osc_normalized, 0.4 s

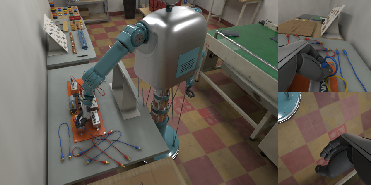R -21 -415 603, -68 -22 -70, 73 -11 -67, 25, tips 15 27 124, 21 67 125, 4 67 126. L 99 632 862, 0 75 -66, 100 -1 -1, 0, tips 20 -40 122, 17 -53 124, 6 -45 62. Base. Camera -698 800 1795, 57 -48 -67, -63 -78 2

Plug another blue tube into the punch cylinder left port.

[0.000, 0.000, 0.000, 0.000, 0.000, 0.000, 0.47, 0.000, 0.000, 0.000, 0.000, 0.000, 0.000, 0.000, 0.000, 0.000, -0.005, -0.035, 0.036, 0.000, 0.000, 0.000, 0.67, -0.029, 0.089, 0.013, -0.010, -0.089, 0.007, 0.000, 0.009, 0.043, 0.000, 0.000, 0.000]
